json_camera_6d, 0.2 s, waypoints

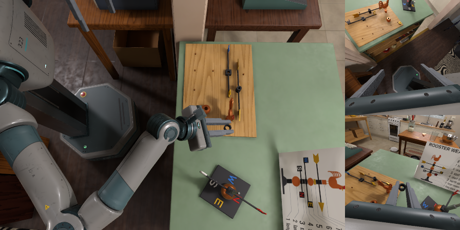R 184 41 742, 81 2 59, 20 93 -30, 22. L -268 -351 808, 19 66 73, -54 69 -49, 128. Base. Camera 1780, -6 -30 -95
{"right": {"position": [0.184, 0.041, 0.742], "rotation": [0.556, -0.358, -0.750, 0.198, 0.933, -0.299], "gripper": 0.022}, "left": {"position": [-0.268, -0.351, 0.808], "rotation": [0.823, 0.299, -0.482, -0.536, 0.689, -0.488], "gripper": 0.128}, "base": [0.000, 0.000, 0.000]}

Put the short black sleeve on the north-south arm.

{"right": {"position": [0.196, 0.099, 0.701], "rotation": [0.570, -0.267, -0.777, 0.033, 0.952, -0.303], "gripper": 0.000}, "left": {"position": [-0.267, -0.351, 0.808], "rotation": [0.823, 0.299, -0.483, -0.536, 0.689, -0.488], "gripper": 0.128}, "base": [0.000, 0.000, 0.000]}
